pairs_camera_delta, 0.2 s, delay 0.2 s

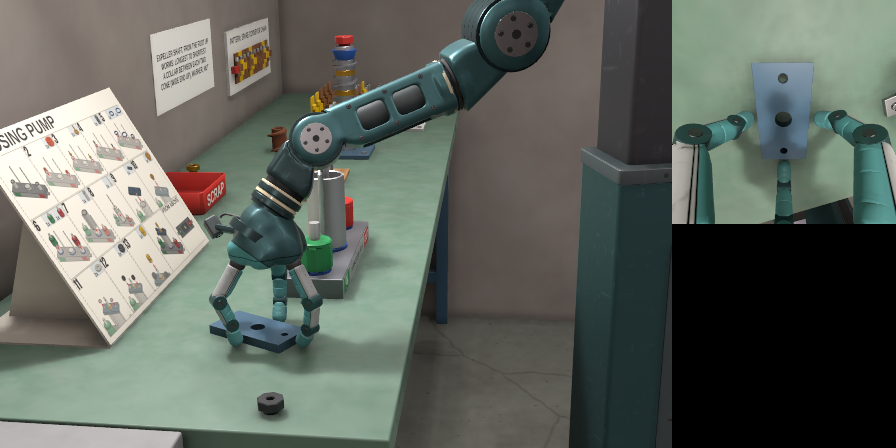R -80 131 1155, 4 96 29, 92 -15 37, 79, tips 0 -48 152, 41 24 152, -41 24 152. Base. Camera 477, -3 -96 -29

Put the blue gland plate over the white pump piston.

position x=-1 y=+0 z=+0 rotation rx=+0.0 ry=+0.0 rz=+0.1 grip=-9 thumb thumb_x=+0 thumb_y=+5 thumb_z=+0 index index_x=-4 index_y=-2 index_z=+0 middle middle_x=+4 middle_y=-2 middle_z=+0 | base forward=+0 left=+0 turn_left=+0.0
